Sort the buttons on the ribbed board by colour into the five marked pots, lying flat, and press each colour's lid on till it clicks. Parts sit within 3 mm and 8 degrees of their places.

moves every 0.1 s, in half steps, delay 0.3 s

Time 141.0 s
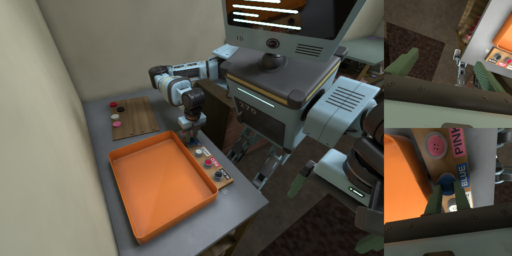C541 R506645398500600500587500549024e464599463 L565586287500600499439501579110e639543298

R500512500
R500502500
R496490501
R486478505500500500528
R463468516
R436466525
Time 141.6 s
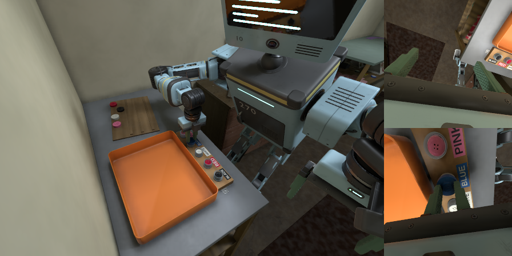C541 R505645398500600500587500549024e464599463 L564586287501600499439501579110e639544298

R416472533
R403482536
R398488537
R398494539
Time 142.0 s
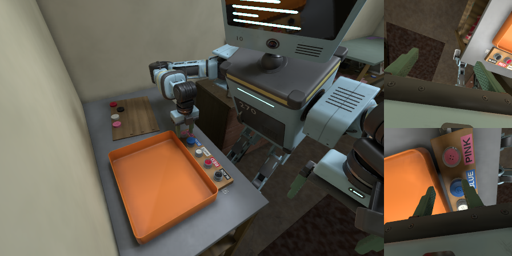C541 R490638403500600500587500549052e463595473 L564586287500600499439501579110e639544298

R398496539
R398498539e510488544
R398500539e509488537
R398500539
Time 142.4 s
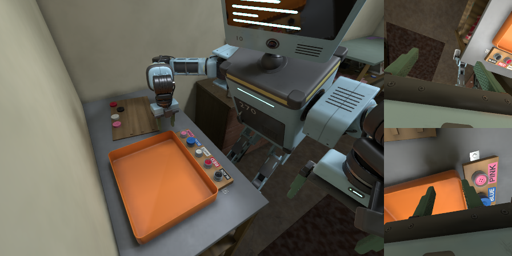C541 R471636410501600500587500549052e465593487 L564586287500600499439501579110e640544298

R400500537502500500500
R400502539
R398502539
R398504539
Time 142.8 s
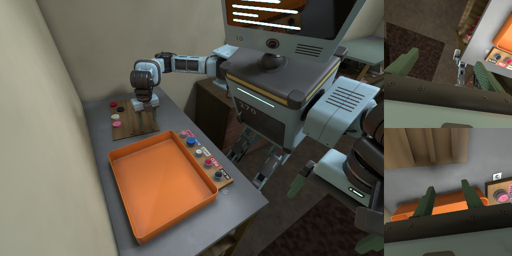C541 R446636419501600500587499549052e467592493 L564586287500600499439501579110e639544298

R400510537500500500500
R401516535
R405524532
R417532527
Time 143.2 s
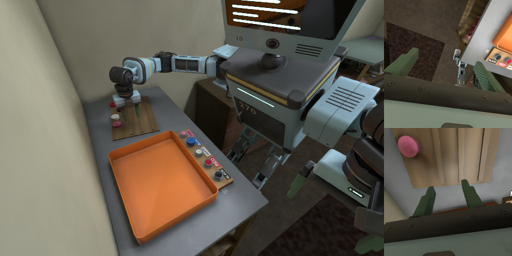C541 R426637427501600500587499549052e467592492 L564586287500600499439501579110e639544298

R439538522
R462542513
R480534505
R492524500
